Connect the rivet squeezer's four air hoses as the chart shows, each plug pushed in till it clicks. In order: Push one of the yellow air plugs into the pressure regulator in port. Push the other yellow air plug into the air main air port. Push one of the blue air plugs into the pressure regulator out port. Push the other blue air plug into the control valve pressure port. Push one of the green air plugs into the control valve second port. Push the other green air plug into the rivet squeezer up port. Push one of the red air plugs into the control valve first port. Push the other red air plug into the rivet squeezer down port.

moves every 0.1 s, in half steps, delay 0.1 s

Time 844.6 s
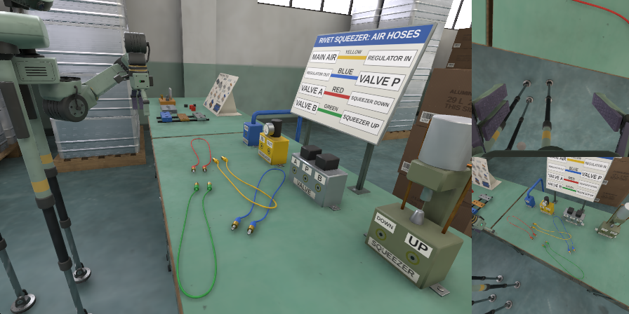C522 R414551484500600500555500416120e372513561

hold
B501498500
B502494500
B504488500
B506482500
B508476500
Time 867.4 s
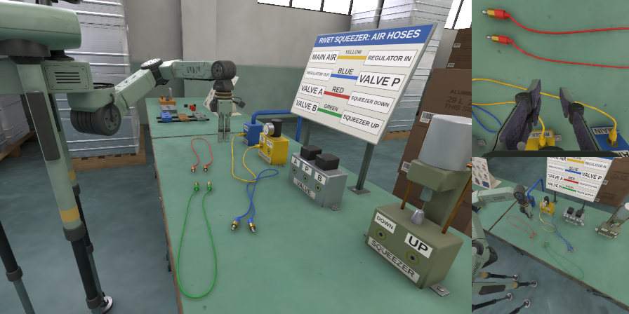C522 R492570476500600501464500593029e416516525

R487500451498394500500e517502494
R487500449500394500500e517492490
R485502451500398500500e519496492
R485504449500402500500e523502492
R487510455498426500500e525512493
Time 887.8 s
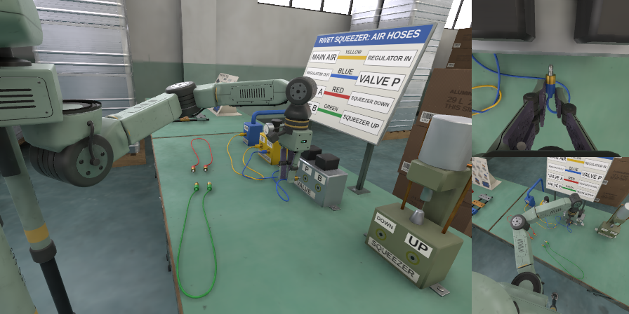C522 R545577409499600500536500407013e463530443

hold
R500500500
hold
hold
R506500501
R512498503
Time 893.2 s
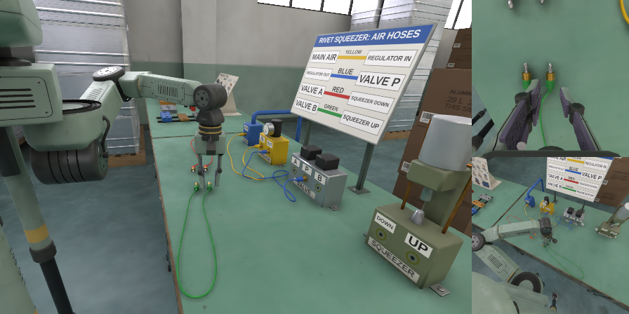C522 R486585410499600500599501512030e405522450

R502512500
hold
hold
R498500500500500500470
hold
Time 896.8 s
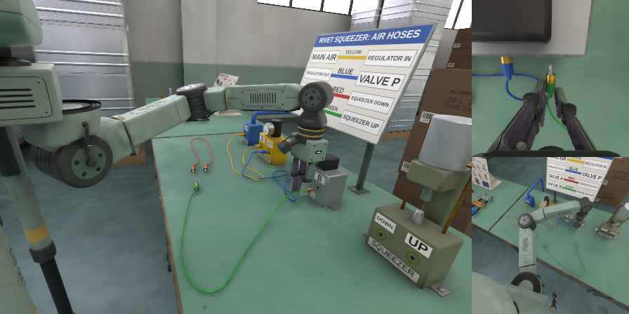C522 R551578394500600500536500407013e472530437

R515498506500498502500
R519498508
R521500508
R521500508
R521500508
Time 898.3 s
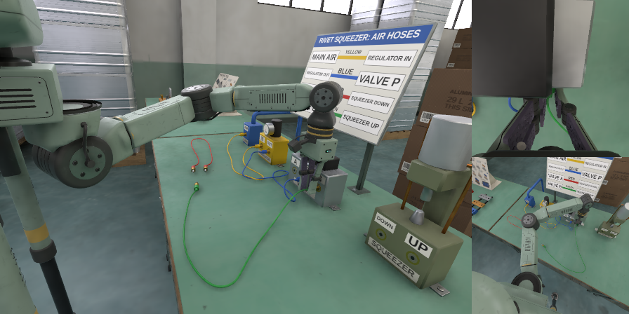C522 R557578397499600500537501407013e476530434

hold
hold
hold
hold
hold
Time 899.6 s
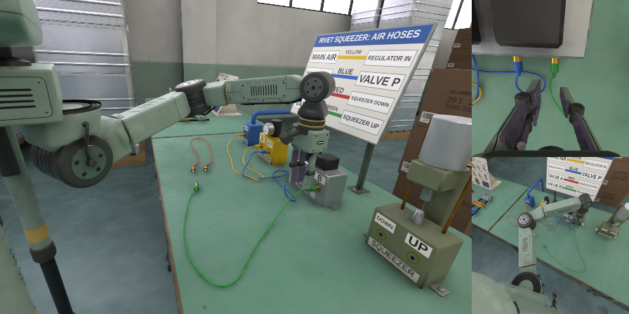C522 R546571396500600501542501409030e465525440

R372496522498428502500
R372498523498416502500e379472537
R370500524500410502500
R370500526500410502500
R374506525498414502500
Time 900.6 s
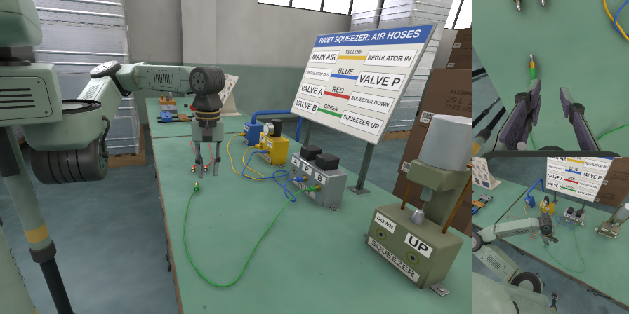C522 R483574408501600500599499511030e402519448

R478508504
hold
R498500500
hold
hold
hold
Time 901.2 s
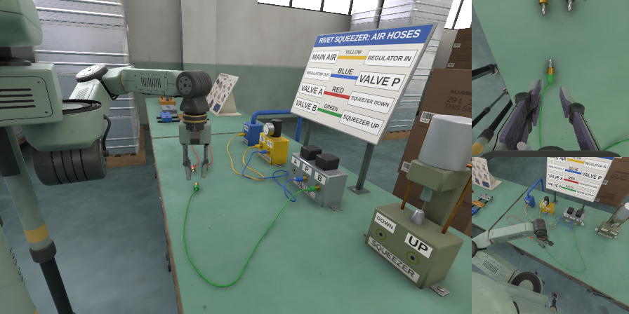C522 R477576409500600500599500514030e395521447

R500518502
R500536502500502500500
R498546502500504500500
R498546500
R500538500
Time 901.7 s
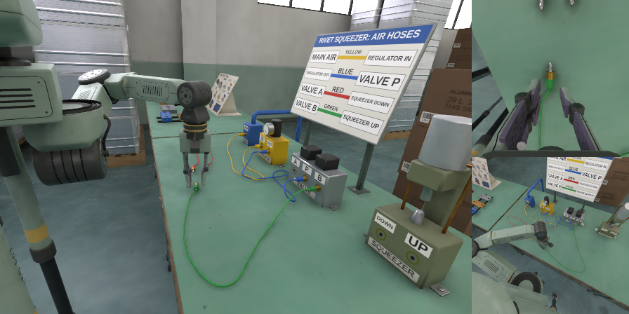C522 R476585409500600500599500512030e395526449

R500526500
R500512500
hold
R500500500
R500500500500500500470
hold
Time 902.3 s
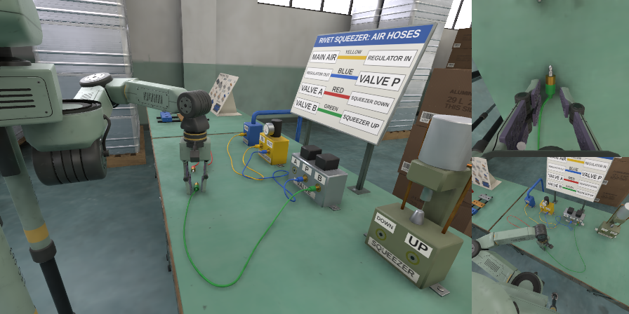C522 R476588409500600500599500512030e395527449

hold
hold
hold
hold
hold
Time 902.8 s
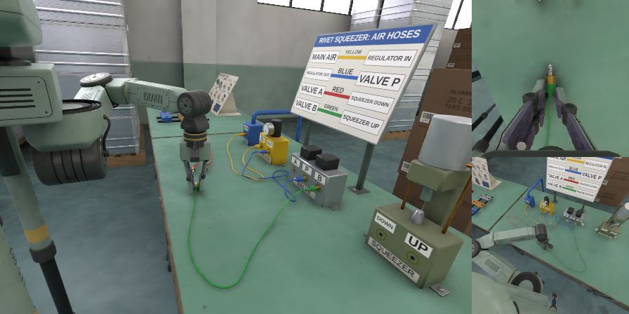C522 R476588409500600500599500512014e395527449

hold
hold
hold
hold
hold
R500486500
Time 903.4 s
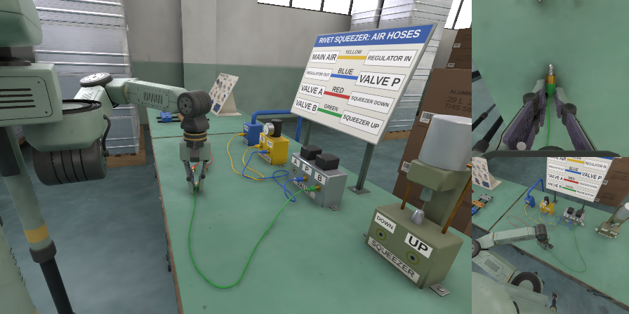C522 R476588409500600500599500512013e395527449

R504468498
R516448484500502500500
R533436470500504502500e552452499
R553434452500512504500e587444501
R570436434500522504500e617448500
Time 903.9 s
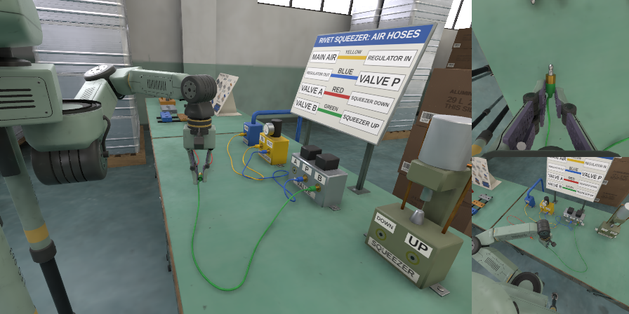C522 R481576405499600500600501510013e401521449

R579458425498532504500e641480501
R582480423498536504500e653508500
R584494421500538504500e651508486
R582500423500538504500
R582500423500540504500
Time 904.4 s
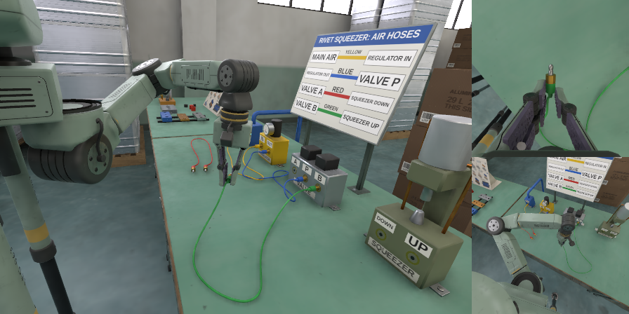C522 R503568384494600502598506479013e438515447

R584500423500540504500
R584502423502540504500
R584502423502540504500
R585502425502538502500
R583502425504538502500
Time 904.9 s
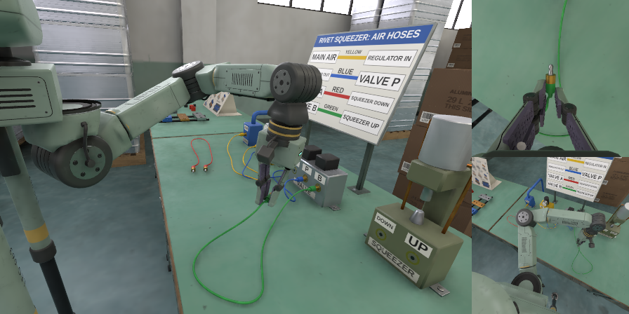C522 R525568363490599506583512445013e472515431

R585502425504540502500
R587502427504540502500e576504404
R587504427504540502500e566498399
R587506429504538502500e559504395
R591516430504538500500
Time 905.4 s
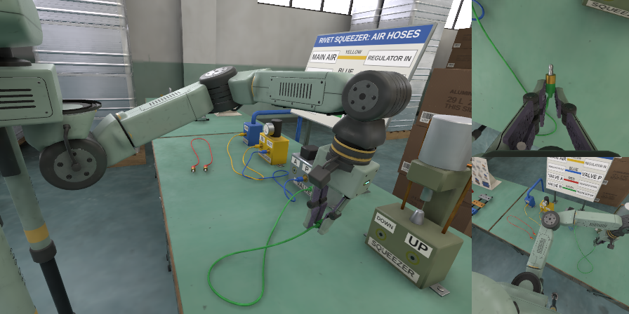C522 R551569340489598514554518418013e498517400

R592528436504536500500
R593536452504528500500
R588538473502516498500
R568532493502508496500
R545522507
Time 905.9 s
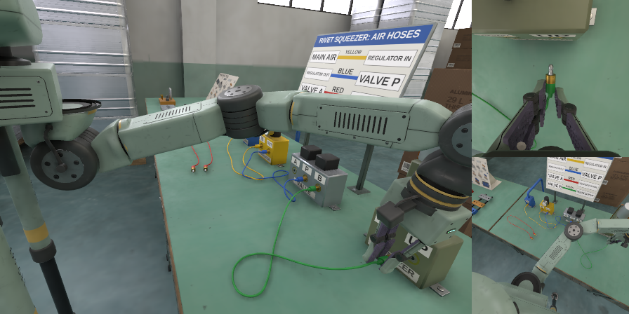C522 R571576329491598518536520409013e507524377

R521510510
hold
R502500504
hold
hold
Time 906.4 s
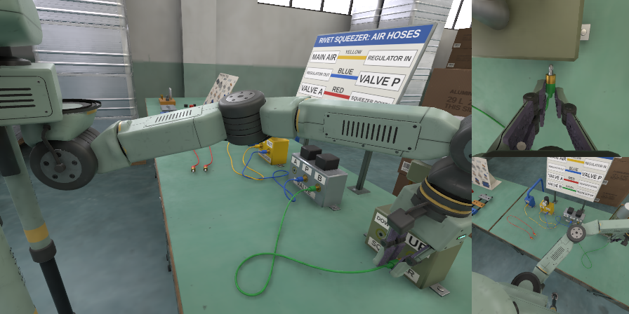C522 R575578330493598519535520409013e508526373

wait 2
R506500503
R513500505
R517500506
R519500506
R521500508
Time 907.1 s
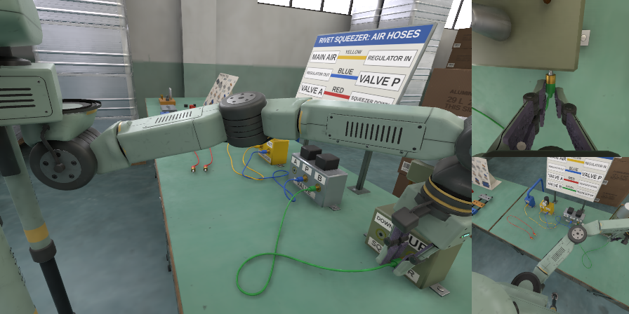C522 R578578331493598519535520409013e508527371

R523502508500500500500
R523502510
R523502510
hold
hold
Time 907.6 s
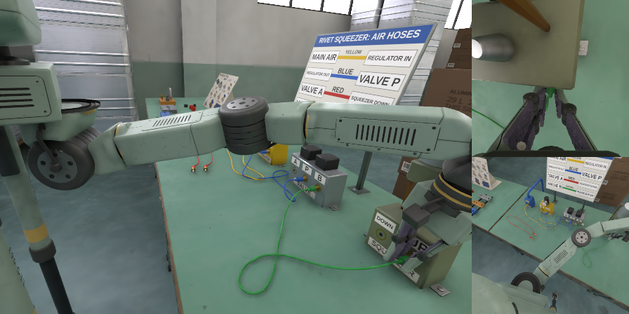C522 R582578332491598518535520409013e509529364

R506504503
R498502500
R498502500
R498502500
hold
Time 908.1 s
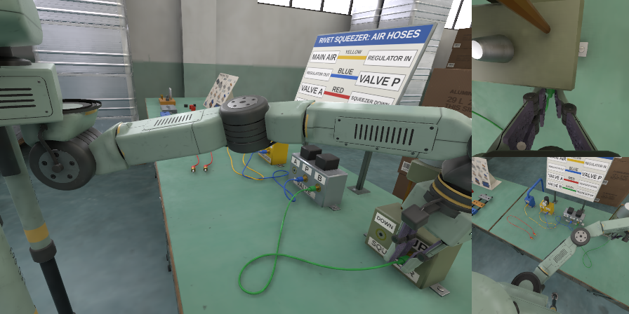C522 R582578332492598519535520409013e509528367

hold
R498502500500500500517
hold
hold
hold
hold
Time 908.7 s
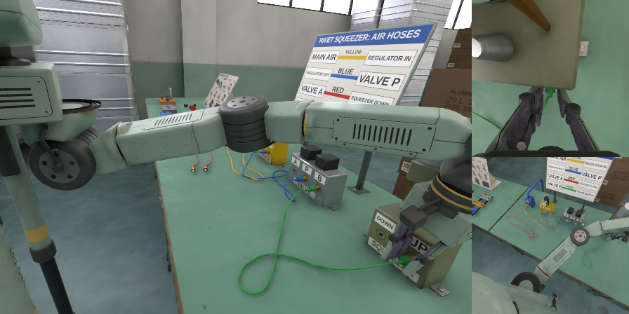C522 R581578332493598519535520409026e509528367

hold
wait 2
R496490498
R488478499500498500500
R469464509500496500500
R446462526500488500500
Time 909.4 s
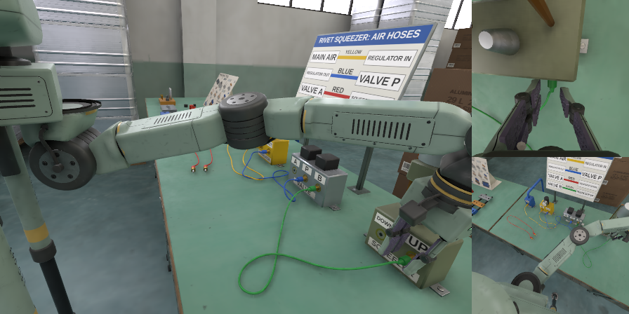C522 R579575332493598519536520409030e508527368

R431472549498464500500
R423486572496438500500
R422496585496416498500
R423498589496398498500
R427498586496394498500e431476614
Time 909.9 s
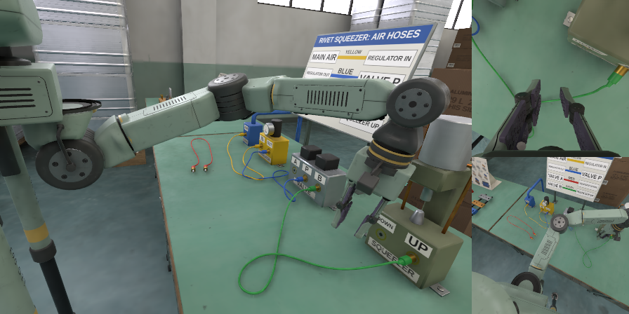C522 R560570349488599512577517438030e500520396

R425498590498390498500
R425500590498390498500
R427500588500390498500e404492601
R429500588502390498500e402514597
R427498590502388498500e393516590
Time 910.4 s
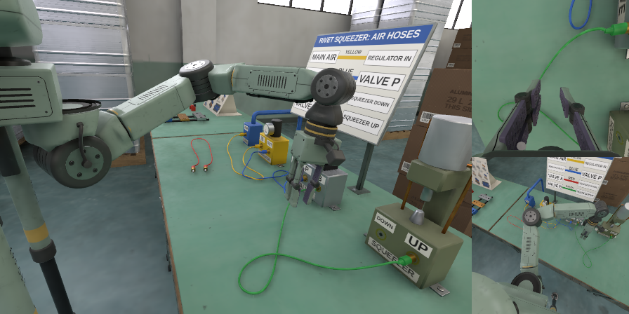C522 R541570372488599496594513532030e478514426

R427498590502392498500e389514576
R427498592504390498500e382508565
R429500590504392500500e385510552
R431500590504392500500e386508540
R429500592504392502500e382492524
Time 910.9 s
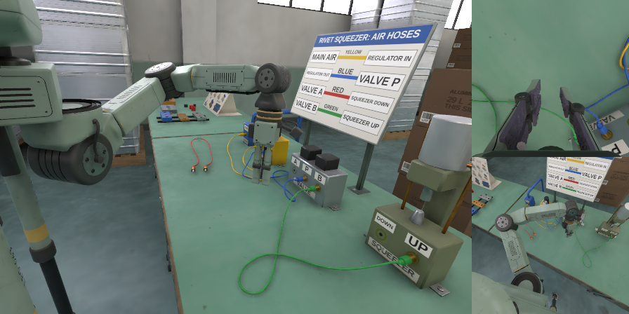C522 R522570397498600492523508597030e448517445

R427500592504392504500e387502518
R429500590504392504500e394502509
R429500592504392504500e397488497
R431498590505394506500e407498496
R427500592505392506500e413502491
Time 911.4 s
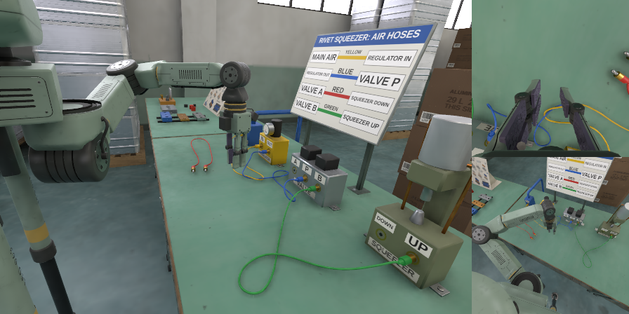C522 R501570424503600497423504563030e412517449

R429508590503396506500e418492482
R429514588503402506500e423484476
R434520583502426504500
R441524575500454504500
R457522555500478502500
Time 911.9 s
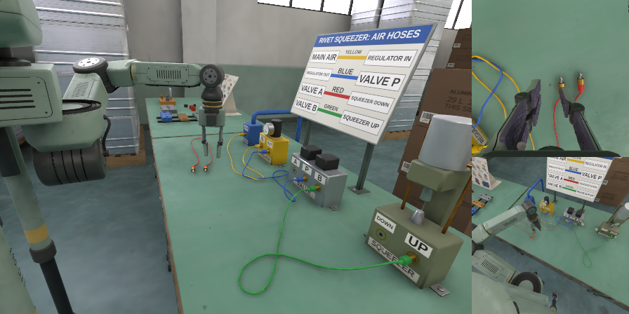C522 R484573445500600500400500495030e395516445

R475516533
R488508515
hold
R500500500
hold
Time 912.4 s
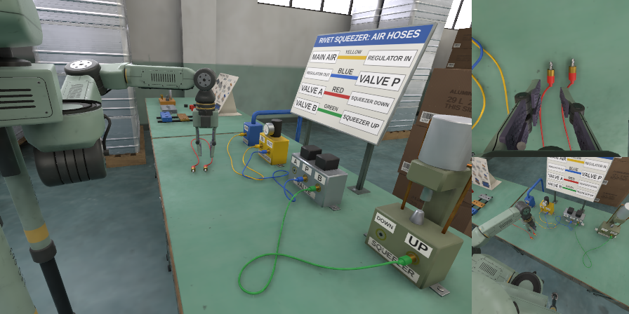C522 R479576451500600500401500489030e389518444

R500504500
R498518500
R498534502
R500544502
R500546500
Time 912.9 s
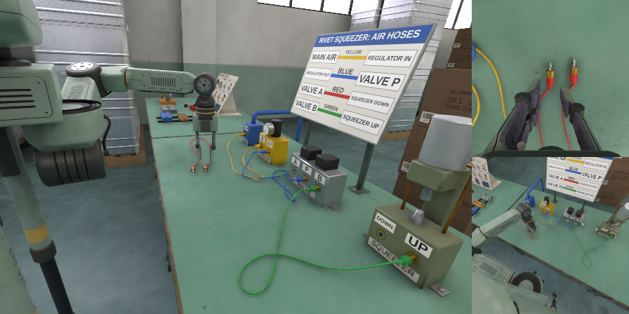C522 R479581452500600500401500489030e389519444

R500538500
R500526500
R500512500
hold
R500500500
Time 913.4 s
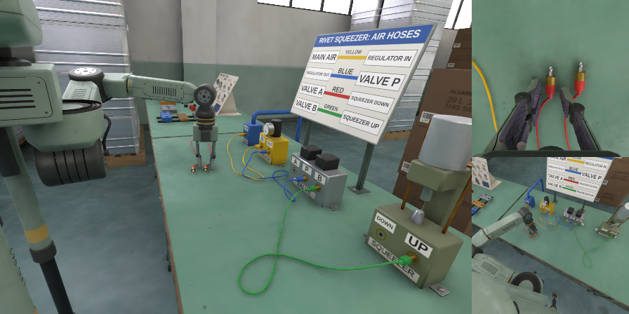C522 R479588452500600500401500490030e389523446

R500500500500500500470
hold
hold
hold
hold
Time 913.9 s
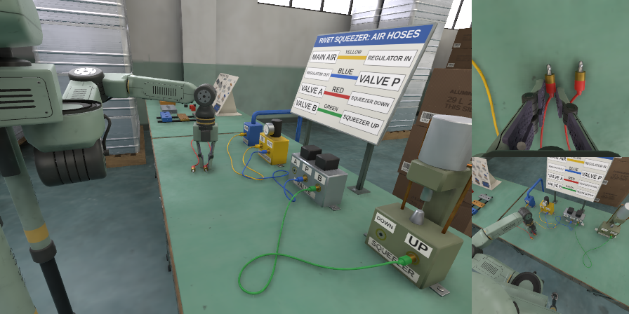C522 R479588452500600500401500490014e389523446

hold
hold
hold
hold
hold
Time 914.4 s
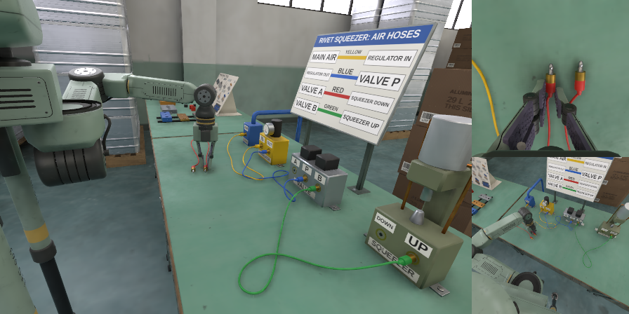C522 R479588452500600500401500490013e389523446

R500486500
R502468498
R507446493500502500500
R517434488500510500500
R528432483500536500500
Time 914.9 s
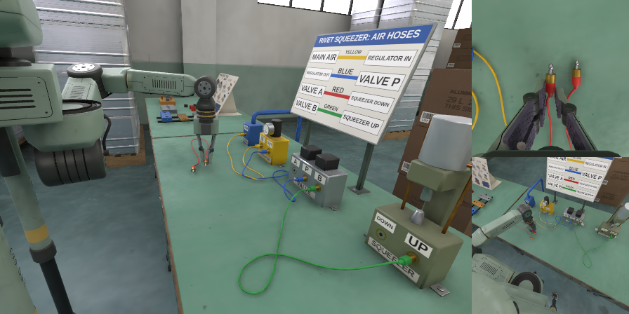C522 R480580451500600500400500491013e389520445

R538438476500562502500e542496514
R541458474500584502500e546510519
R543478471498602500500e551522523
R543494473498606500500
R543500473500608500500
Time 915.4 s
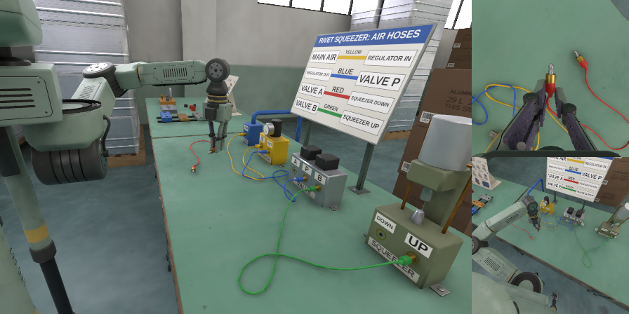C522 R490568444499600500419500558013e400519448

R543500471500608500500
R543500471500606500500e547508509
R545500473500608498500e547500505
R545500473500608498500e549506505
R543502471500610500500e551510505
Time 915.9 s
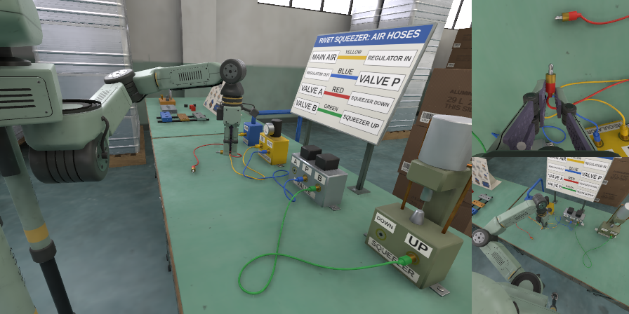C522 R502568437500600500506500600013e413524452

R543502471500608500500e546494499
R543500473500606500500e548498499
R543498473500608500500e553516503
R543500473498606500500e546500497
R544502475500606500500e546492493
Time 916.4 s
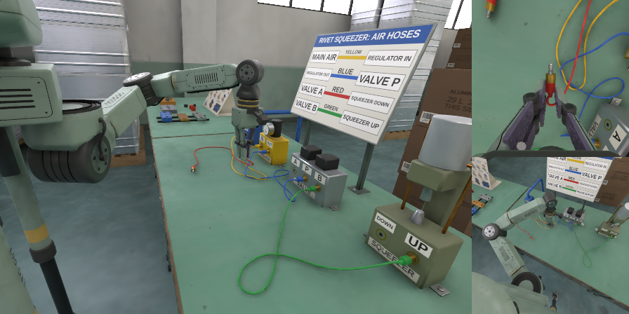C522 R514568429499600500588500548013e427526452

R546500475500608498500e548506495
R546500475500610498500e549500491
R546502477500608500500e547488487
R546504479500606500500
R549516485500604500500
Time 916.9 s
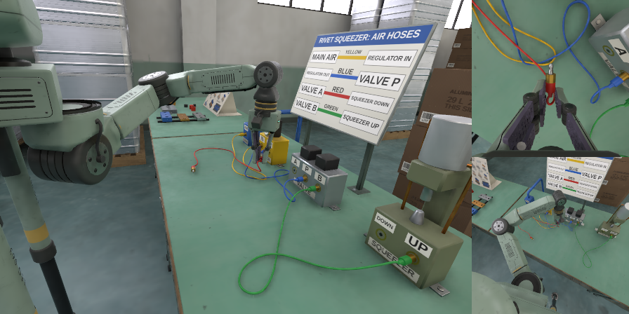C522 R527569422499600500582501443013e443525449

R550528493500598498500
R546534501500572498500
R541534508500546500500
R529528509502524500500
R517518506
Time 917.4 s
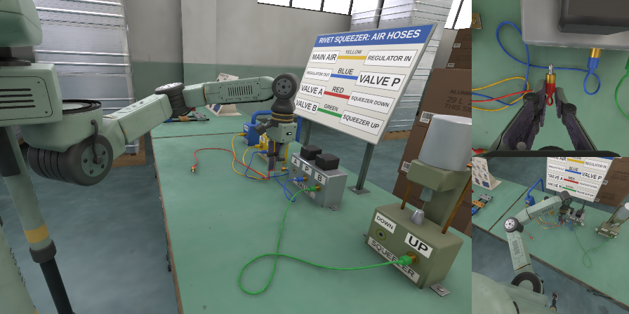C522 R538576422499600500537500407013e453531448

R508508503
hold
hold
hold
R508500503498498500500
R517498504
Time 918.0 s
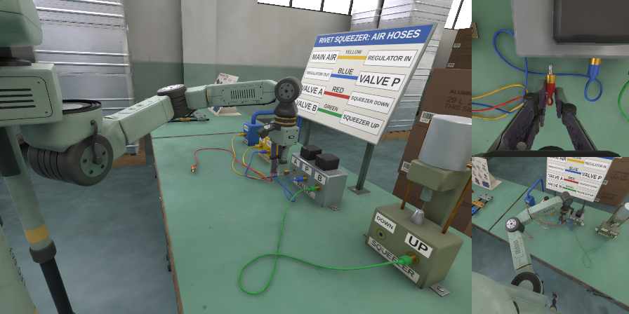C522 R540578423500600501536501407013e455532447

R521500506
R519500508
R521500508
R523500510
R523502510
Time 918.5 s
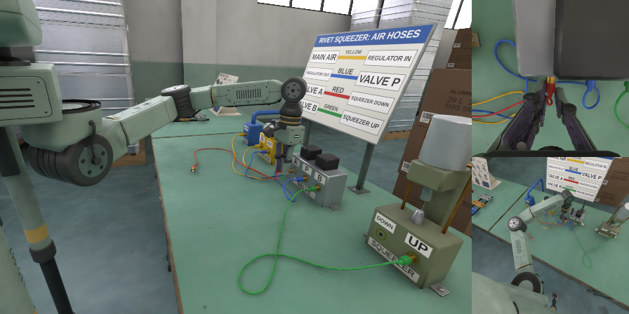C522 R545578424499600500537500407013e459533445

R523502508
R519502508502500498500
R513502505
R506502503
R498502500
